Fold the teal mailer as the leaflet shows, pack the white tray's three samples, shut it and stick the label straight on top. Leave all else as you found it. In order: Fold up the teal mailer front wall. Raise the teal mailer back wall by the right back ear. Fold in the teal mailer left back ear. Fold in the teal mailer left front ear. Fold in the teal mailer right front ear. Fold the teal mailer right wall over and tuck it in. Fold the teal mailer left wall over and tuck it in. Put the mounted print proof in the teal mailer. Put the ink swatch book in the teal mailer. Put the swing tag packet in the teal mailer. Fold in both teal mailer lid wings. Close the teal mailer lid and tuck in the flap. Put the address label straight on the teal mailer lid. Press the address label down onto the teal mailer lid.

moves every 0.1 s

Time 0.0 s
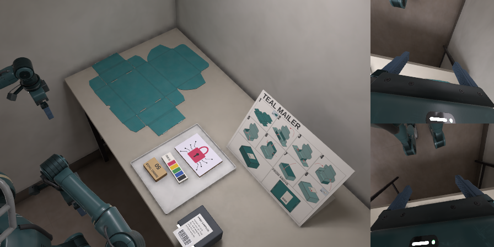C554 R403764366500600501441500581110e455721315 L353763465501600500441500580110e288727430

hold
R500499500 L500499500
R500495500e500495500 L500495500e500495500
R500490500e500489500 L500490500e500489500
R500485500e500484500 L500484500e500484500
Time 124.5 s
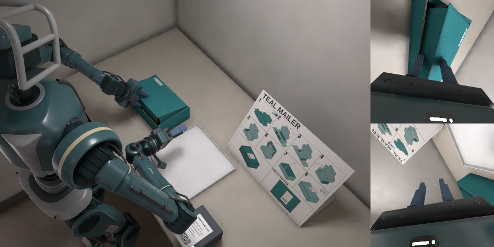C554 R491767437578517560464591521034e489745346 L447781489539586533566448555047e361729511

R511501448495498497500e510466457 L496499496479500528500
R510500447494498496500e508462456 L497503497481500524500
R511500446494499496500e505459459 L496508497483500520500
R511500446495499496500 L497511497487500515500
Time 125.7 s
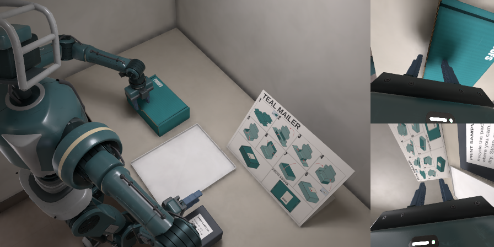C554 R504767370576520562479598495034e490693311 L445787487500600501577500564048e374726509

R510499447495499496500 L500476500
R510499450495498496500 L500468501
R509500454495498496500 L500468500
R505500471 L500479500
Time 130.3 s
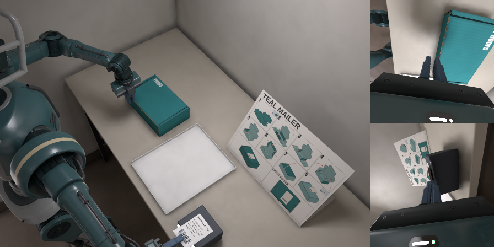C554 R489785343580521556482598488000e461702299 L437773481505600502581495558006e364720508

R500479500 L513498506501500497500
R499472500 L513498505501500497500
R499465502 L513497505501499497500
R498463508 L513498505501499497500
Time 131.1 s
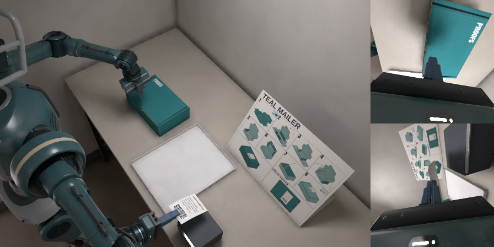C554 R485766359579521557483598487000e460688299 L447771485512599505580487559000e369719506

R493501530 L506499503501499499500
R493501530 L506499503501499498500
R494500530 L507499502
R494500530 L507499503500500499500
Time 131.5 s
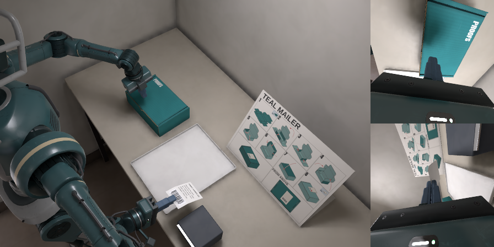C554 R483766370579521557483598488000e461695299 L449771487514599506579485559000e370719505

R493501530500499501500 L507498503500500499500
R493501530 L506498502500500498500
R493501530 L506499502501500498500
R493500530 L506499503
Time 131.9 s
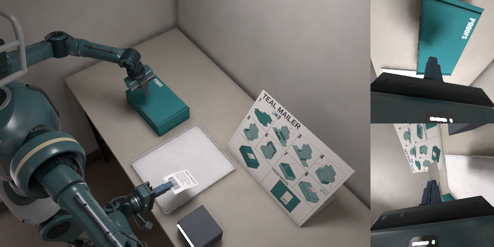C554 R480767384579521558483598488000e462705301 L452771488516598507579483559000e371718505

R494500530500499500500 L506499503501499499500
R494500530 L507499503500499498500
R493500530 L507499503500500498500
R492500530e504527517 L506499503501500498500
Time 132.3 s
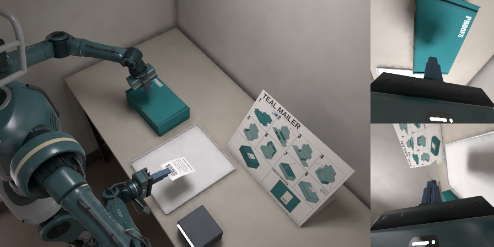C554 R477766396579521558483598488000e463717306 L455770489518598507578481559000e372718504

R493500530 L506499502
R493500530500499500500 L506499502500500499500
R493501530 L507499503500500498500
R493501530 L506499503
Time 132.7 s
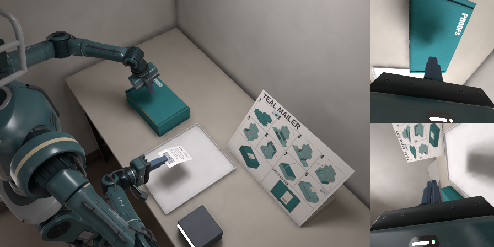C554 R474767407578521558483598488000e464728314 L458770490520598508578479560000e373718503

R493500530 L506499502501499499500
R494499529500499500500 L506499503501499499500
R493500530 L506499503501500498500
R493500530 L506499502
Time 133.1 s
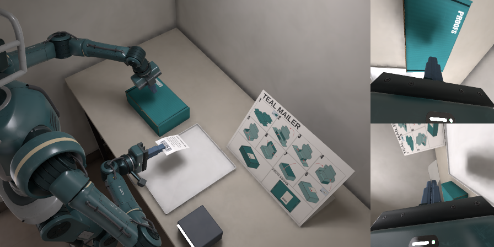C554 R471767421578521559483598488000e463738324 L460769491522597509577477560000e375718503

R493500530 L507499502500500498500
R493500529e500516528 L507499502
R493500530500499500500 L506499503501499499500
R493500530 L506498503501499499500
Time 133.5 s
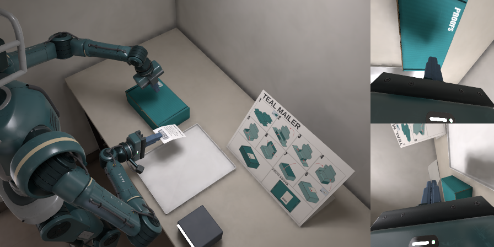C554 R469767432578521559483598488000e463746336 L463769492524597510576475560000e376717502

R493499529 L506499503500500498500
R493499529 L507499502500500498500
R493500530500499500500 L506499502
R493500530 L507498503501500499500
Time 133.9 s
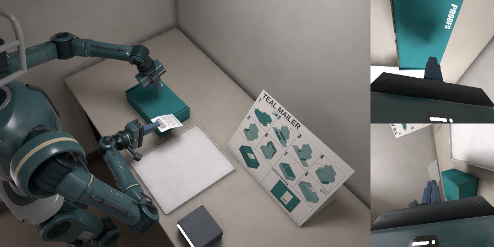C554 R466767446578521560483598488000e460751347 L466768493526596510575473560000e377717501

R493500529 L506498503501500498500
R493499529 L506499503
R493500529e495504529 L506499503500499498500
R493499529500499500500 L507499503
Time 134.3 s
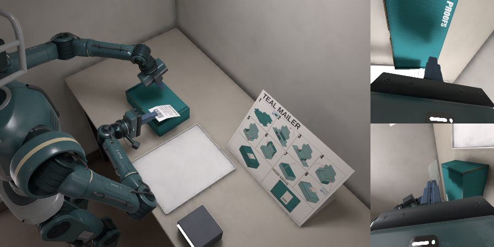C554 R463767458578521560483598488000e457754360 L468768495528595511574471561000e378717500

R493500529 L507499502501500498500
R493500530 L507498502
R493500529 L506499503501500499500
R494499529 L506499503500499499500
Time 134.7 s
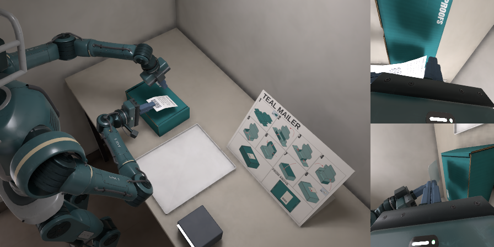C554 R460767471577521560483598488000e453756371 L471767496530595512574469560000e380716499

R494499529 L506499503500499498500
R493501528500499500500 L507498502
R493507524 L508499503501500498500
R496513519 L509498503501500498500
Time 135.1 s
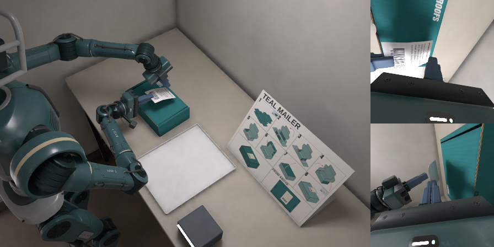C554 R458769482577521560483598487000e449756381 L474767497532594513572467560000e382716498

R498511511e496499510 L505499503
hold
L500500500
hold
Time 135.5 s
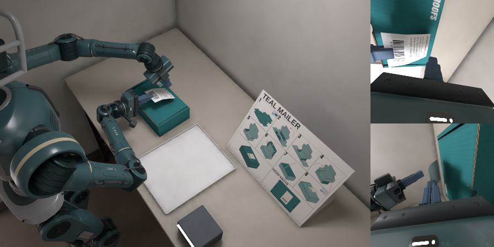C554 R458771484577521561483598487000e448755384 L475766497533594513572466560000e382716497

R500500500
hold
L501501499
hold
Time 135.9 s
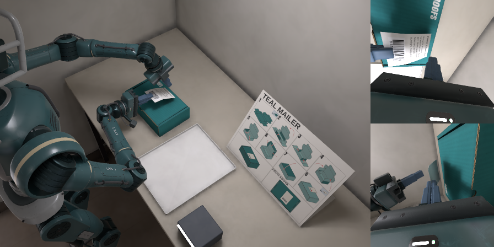C554 R458771484577521561483598487000e448755384 L475767497533594513572466560000e382716497

hold
L500500500
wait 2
R500510500 L500510500
R500519500 L500520500
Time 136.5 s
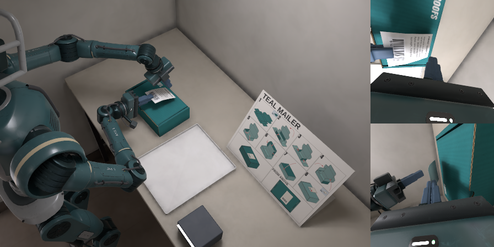C554 R458774484577521560483598487000e447756384 L475769497533594513572466560000e382716497

R498522499 L499526500e499509497
R496519498 L500525501e501508496
R496517497 L499526501500499500500e500510495
R497515498 L499525500e500511494
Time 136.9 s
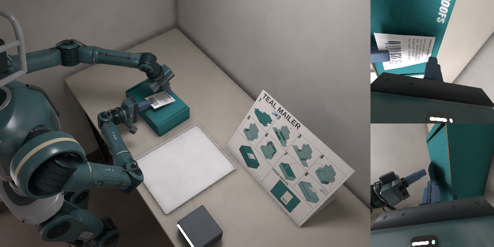C554 R456782483577521561483598487000e445757383 L475780497533594513572466561000e383720495

R498510498 L500521500e499508495
R499503499500500499500 L500516500
L500513500
L500511500
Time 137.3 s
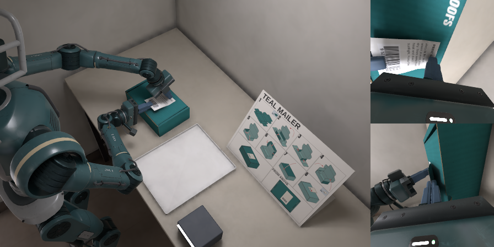C554 R456783483577520561484598487000e444758383 L475786497533593514572466561000e383723493

L500507500
L500506500500500500500
hold
hold
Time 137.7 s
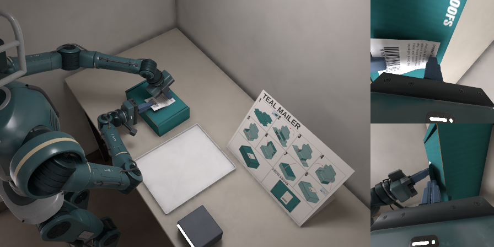C554 R456783483577520561484598487000e444758383 L475786497533593514572465561000e383724493

R499498500500500500512
R498495500
R496495498
R495496494
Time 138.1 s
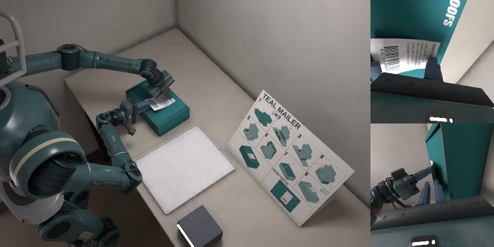C554 R455782482577520561484598487012e444758383 L475786497533593514572465561000e383724493

R492497486499500501500
R492497478499500502500 L500504500
R502495468496500505500 L498496498
R514492461494500507500e523495465 L494488495
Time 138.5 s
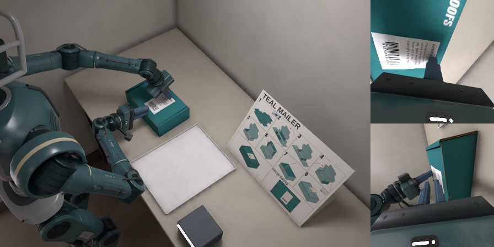C554 R454779471576527560479596484012e446759375 L474785497533593514572466561000e383724493

R520490456494500508500e527491460 L485489488
R521489455494501508500e525489459 L478497482
R519490457493500508500e522487461 L482510486
R517491463494500507500 L492515494
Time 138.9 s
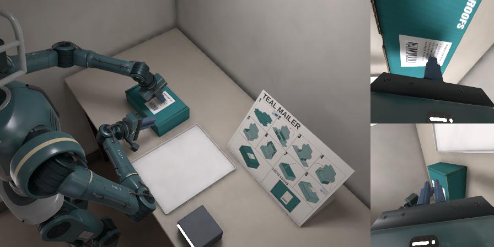C554 R462774453571540557468591475012e457755358 L468786492533593514572465561000e377725498

R511495477 L498513499
R504498492499501502500 L499504499
L497497497
L493491494
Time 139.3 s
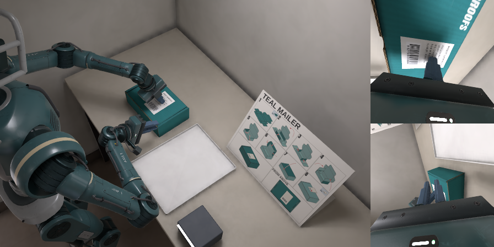C554 R464774449571544556465590473012e459752353 L467786491533593514572466561000e376726498

L485492487
R500500500 L478497483
L482508487
L493513494
